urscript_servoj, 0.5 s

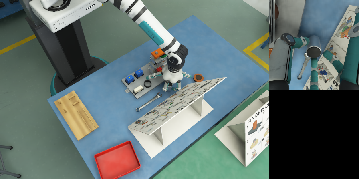R joints -16 66 57 0 57 56, 732 195 58, 0 0 -100, 77 -64 0, 46, tips 0 -31 147, 112 -36 130, 19 25 147, -18 25 146, -113 -37 129. Torso joints 723. Base. Camera 1035 -326 1025, -36 33 -87, 67 74 0
servoj([-0.2814, 1.1464, 1.0033, -0.0020, 0.9916, 0.9760])
rq_move(181)
set_thumb([0.000, -0.031, 0.147])
set_index([0.112, -0.036, 0.130])
set_middle([0.019, 0.025, 0.147])
set_ring([-0.018, 0.025, 0.146])
set_little([-0.113, -0.037, 0.129])
set_torso([0.723])
set_base([0.000, 0.000, 0.0000])

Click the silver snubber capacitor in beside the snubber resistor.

servoj([-0.2815, 1.1496, 1.0056, -0.0021, 0.9852, 0.9761])
rq_move(197)
set_thumb([0.000, -0.026, 0.147])
set_index([0.113, -0.037, 0.129])
set_middle([0.016, 0.021, 0.147])
set_ring([-0.015, 0.022, 0.146])
set_little([-0.112, -0.036, 0.130])
set_base([0.000, 0.000, 0.0001])
